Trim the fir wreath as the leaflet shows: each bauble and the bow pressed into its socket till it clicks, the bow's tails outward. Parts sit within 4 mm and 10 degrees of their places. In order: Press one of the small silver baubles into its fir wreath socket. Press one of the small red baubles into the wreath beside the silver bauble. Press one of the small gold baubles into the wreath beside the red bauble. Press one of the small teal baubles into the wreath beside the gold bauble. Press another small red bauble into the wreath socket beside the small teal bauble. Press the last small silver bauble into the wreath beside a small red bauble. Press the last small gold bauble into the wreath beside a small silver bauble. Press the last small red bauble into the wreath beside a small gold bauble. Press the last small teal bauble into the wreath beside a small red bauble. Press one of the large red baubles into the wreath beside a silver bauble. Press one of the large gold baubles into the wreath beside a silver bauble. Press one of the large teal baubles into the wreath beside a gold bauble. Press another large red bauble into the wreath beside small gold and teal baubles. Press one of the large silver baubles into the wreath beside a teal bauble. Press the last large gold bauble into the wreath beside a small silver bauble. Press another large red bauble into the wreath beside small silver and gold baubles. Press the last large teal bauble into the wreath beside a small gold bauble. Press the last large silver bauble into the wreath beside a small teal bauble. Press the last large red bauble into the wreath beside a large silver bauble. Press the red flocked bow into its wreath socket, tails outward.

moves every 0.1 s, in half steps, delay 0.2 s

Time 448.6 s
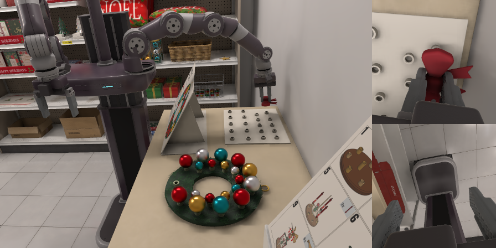C528 R384594455500600499400500507094e364487498 L582633548511599502596489473023e518535536

L466480432501540504500
L466484432501540502500
L466488432501540502500
L466492432501540502500
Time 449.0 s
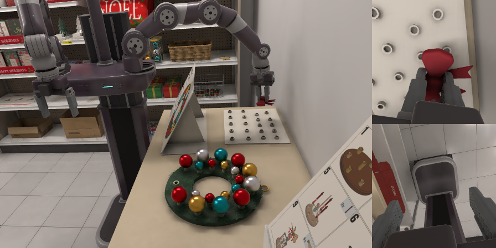C528 R384594455500600499400500507094e364487498 L575628534510599501585492447023e516526529

L466494432501540504500
L466496432503540501500
L467496433503540501500
L467496433501540502500
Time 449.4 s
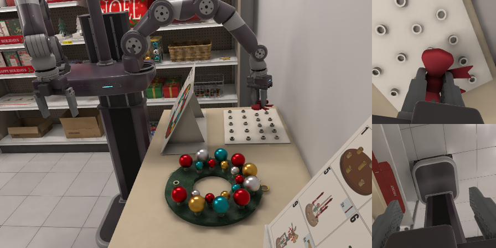C528 R384594455500600499400500507094e364487498 L569627520509600500566494425023e513522520

L465498434501540502500
L465498434501540502500
L465498434501540502500
L465496434501538502500
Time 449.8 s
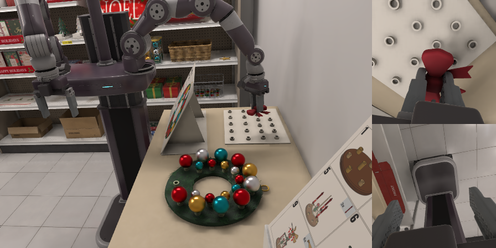C528 R384594455500600499400500507094e364487498 L561627504508600499538496408023e510519512

L464498437501538502500
L462498437501540502500
L462498437501540502500
L462496437501540502500
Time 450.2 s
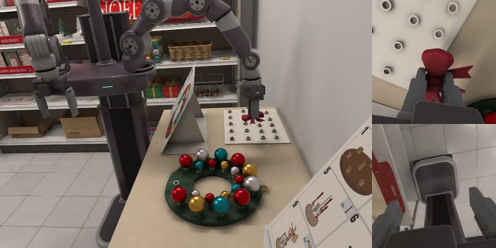C528 R384594455500600499400500507094e364487498 L554627490507600498510497401023e507517504

L461496438501540502500
L459498441501538502500
L459498441500538500500
L459498441500540500500
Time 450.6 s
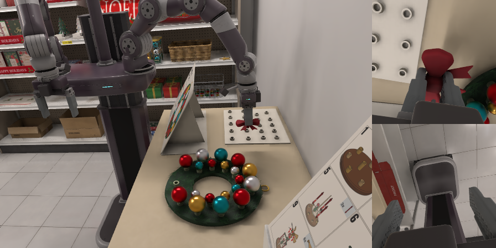C528 R384594455500600499400500507094e364487498 L546627477505600498482499402023e503516496

L458498443501540502500
L456498444501538502500
L455496445501538502500
L453496446501540502500
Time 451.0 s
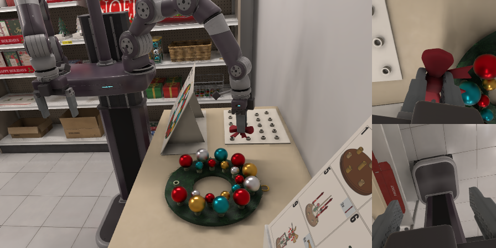C528 R384594455500600499400500507094e364487498 L539627466504600498458500409023e499515489

L451496446501540502500
L452498448500538500500
L450498449500538500500
L448498450501540502500
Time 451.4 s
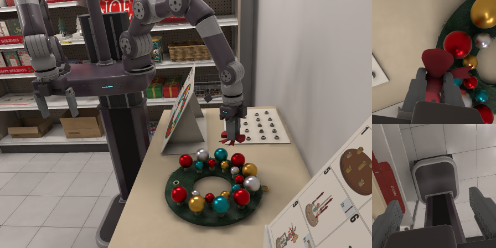C528 R384594455500600499400500507094e364487498 L529627454503600498434501425023e493515482

L446496450501540502500
L445498453499540503500
L441498454499538503500
L439498455501538502500
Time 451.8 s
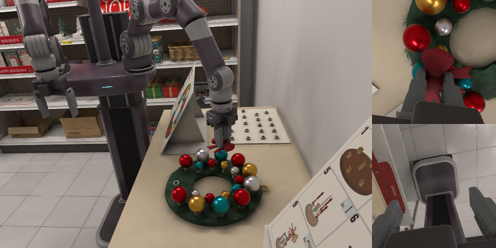C528 R384594455500600499400500507094e364487498 L518627443502600499415501447023e487515475

L438498458500538500500
L436500459500540500500
L435502461501540502500
L433502462501540502500
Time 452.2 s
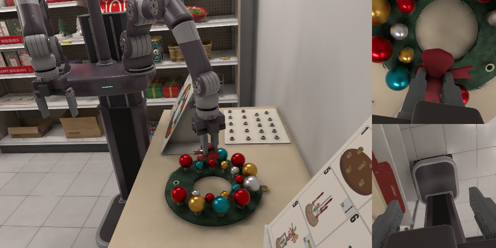C528 R384594455500600499400500507094e364487498 L506627433501600499404501473023e479516469

L435506466501536502500
L441508470500532500500
L455512479500524500500
L470516488500516500500
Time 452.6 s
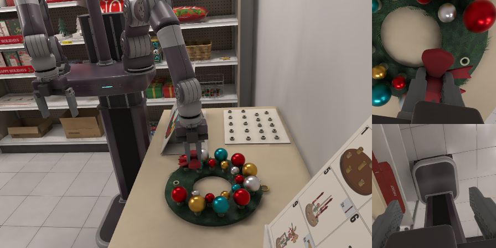C528 R384594455500600499400500507094e364487499 L492629425500600500400500500023e472517464

L483512496499508503500
hold
hold
hold
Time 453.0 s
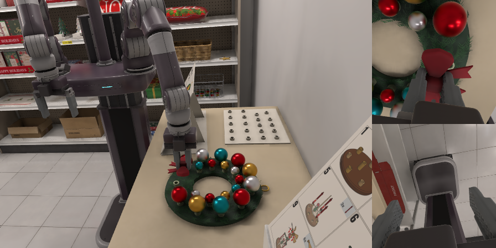C528 R384594455500600499400500507094e364487499 L487632422500600500401500511023e470519462

hold
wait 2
L500496504
hold
hold
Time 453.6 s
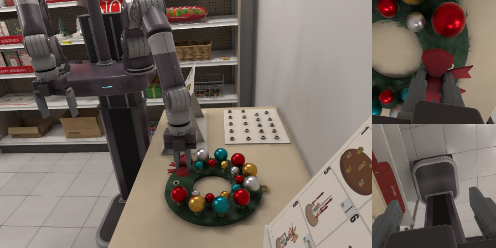C528 R384594455500600499400500507094e364487499 L487632422500600500401500511023e470519462

hold
L489510504
L480524508501500497500
L468532513
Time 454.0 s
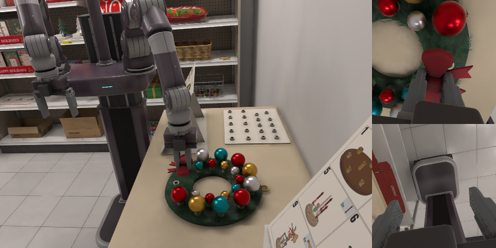C528 R384594455500600499400500507094e364487499 L487631423500600499401500511023e470519462

L463532515499498498500
L467532515499498498500
L478530511
L490526506
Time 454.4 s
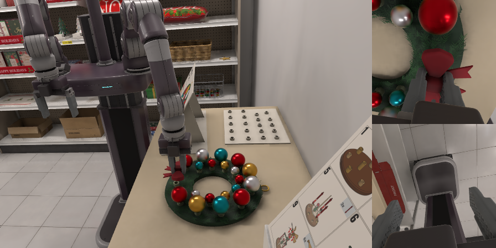C528 R384594455500600499400500507094e364487499 L480639425501600500400501510023e467523460

L496522501
L498518501
L499516503
L499514503
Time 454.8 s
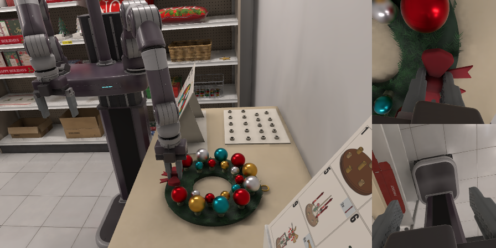C528 R384594455500600499400500507094e364487499 L479644426501600500400501510023e467527458

L498512501
L498506501
hold
hold
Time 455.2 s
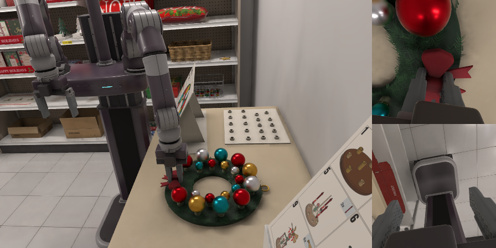C528 R384594455500600499400500507094e364487499 L479647426502600500400502510023e467529457

L499502503500500500515
L499500503
hold
hold
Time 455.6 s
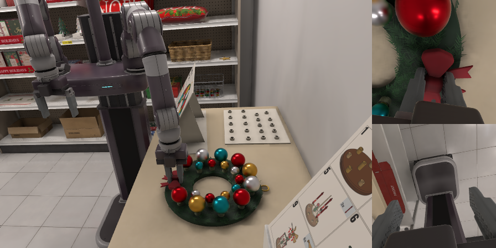C528 R384594455500600499400500507094e364487498 L479648426502600500400502510038e467530457

hold
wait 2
L498484501
L498466501
L498446501
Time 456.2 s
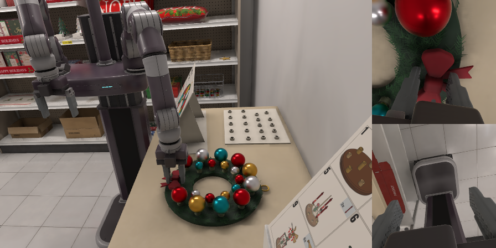C528 R384594455500600499400500507094e364487499 L479648426501600500400501510038e467529458

L497430503500500500532
L499414503
L499406503
L498406505
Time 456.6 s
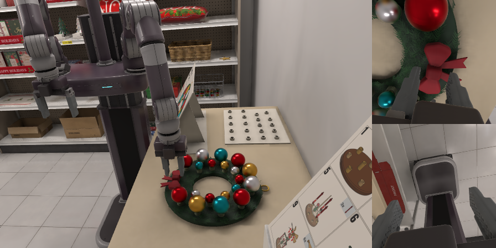C528 R384594455500600499400500507094e364487498 L479633426502600500400502510070e465518462

L495412509
L493430514
L491450521
L491474525
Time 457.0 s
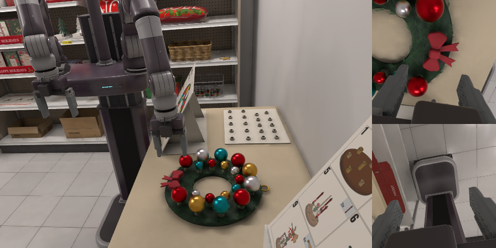C528 R384594455500600499400500507094e364487498 L478616427502600500400502510070e463505469

L491488525
L492496518
hold
hold
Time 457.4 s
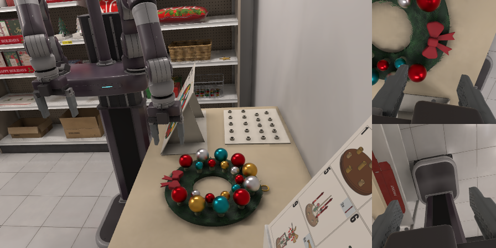C528 R384594455500600499400500507094e364487498 L477612431502600500400502510070e461501472

hold
L499498503
hold
hold
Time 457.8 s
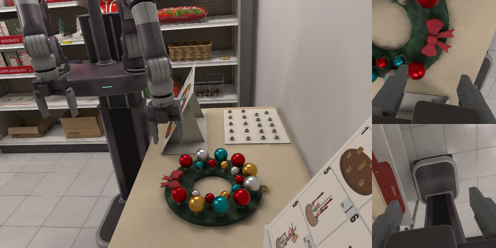C528 R384594455500600499400500507094e364487498 L476613431501600500400501510070e461501472

hold
hold
hold
hold
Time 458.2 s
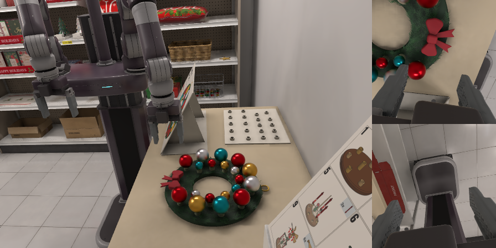C528 R384594455500600499400500507094e364487498 L476613432501600500400501510070e461501472

hold
hold
hold
hold
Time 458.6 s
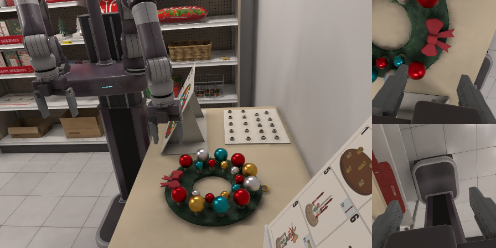C528 R384594455500600499400500507094e364487498 L476613432501600500400501510070e461501472

done
